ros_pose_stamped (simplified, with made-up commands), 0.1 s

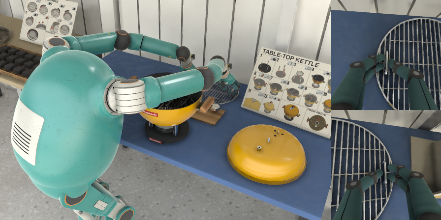R 781 -172 30, 53 -8 -84, 24 -94 24, 9, tips 0 -15 145, 12 12 146, -12 10 146. L 725 47 29, 48 12 -87, 25 -97 1, 6, tips 0 12 146, 12 -10 147, -12 -11 147. Base. Camera -547 -1028 987, 58 58 -57, 71 -71 -1
right_pose: {position: {x: 0.7815, y: -0.1718, z: 0.0299}, orientation: {x: 0.949, y: 0.149, z: 0.267, w: 0.083}}
right_gripper: {position: 0.0093}
right_thumb: {thumb_x: 0.0000, thumb_y: -0.0153, thumb_z: 0.1452}
right_index: {index_x: 0.0115, index_y: 0.0124, index_z: 0.1464}
right_middle: {middle_x: -0.0115, middle_y: 0.0099, middle_z: 0.1464}
left_pose: {position: {x: 0.7254, y: 0.0472, z: 0.0289}, orientation: {x: -0.958, y: -0.124, z: -0.255, w: 0.028}}
left_gripper: {position: 0.0059}
left_thumb: {thumb_x: 0.0000, thumb_y: 0.0122, thumb_z: 0.1455}
left_index: {index_x: 0.0115, index_y: -0.0103, index_z: 0.1468}
left_middle: {middle_x: -0.0115, middle_y: -0.0111, middle_z: 0.1470}
base: {forward: 0.0000, left: 0.0000, turn_left: 0.000}

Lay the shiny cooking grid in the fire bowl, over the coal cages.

right_pose: {position: {x: 0.7815, y: -0.1717, z: 0.0300}, orientation: {x: 0.949, y: 0.149, z: 0.267, w: 0.083}}
right_gripper: {position: 0.0082}
right_thumb: {thumb_x: 0.0000, thumb_y: -0.0158, thumb_z: 0.1454}
right_index: {index_x: 0.0115, index_y: 0.0135, index_z: 0.1466}
right_middle: {middle_x: -0.0115, middle_y: 0.0049, middle_z: 0.1464}
left_pose: {position: {x: 0.7254, y: 0.0473, z: 0.0289}, orientation: {x: -0.958, y: -0.124, z: -0.255, w: 0.028}}
left_gripper: {position: 0.0000}
left_thumb: {thumb_x: 0.0000, thumb_y: 0.0072, thumb_z: 0.1455}
left_index: {index_x: 0.0115, index_y: -0.0043, index_z: 0.1468}
left_middle: {middle_x: -0.0115, middle_y: -0.0051, middle_z: 0.1470}
base: {forward: -0.0001, left: 0.0000, turn_left: 0.000}
